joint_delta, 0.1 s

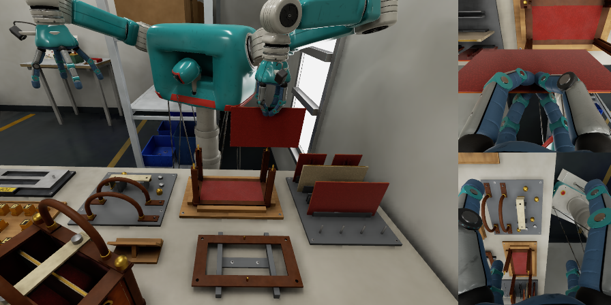R joints 103 44 -76 82 108 -96 -99, 493 -127 1161, 0 0 -100, -94 35 0, 126, tips 0 -73 123, 72 0 123, 0 72 123, -72 0 123. L joints 106 102 -95 132 -71 84 27, 315 374 1104, 1 1 -100, 94 -35 1, 2, tips 0 8 122, 9 0 122, 0 -8 123, -7 0 123. Torso joints 492. Base. Camera 851 498 1306, -78 -34 -53, -41 91 3

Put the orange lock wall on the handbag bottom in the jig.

R498500500501499502500500t500500500i500500500m500500500r500500500 L536451480496520489544498t500482488i475500481m500526480r528500479 T501 B500500500
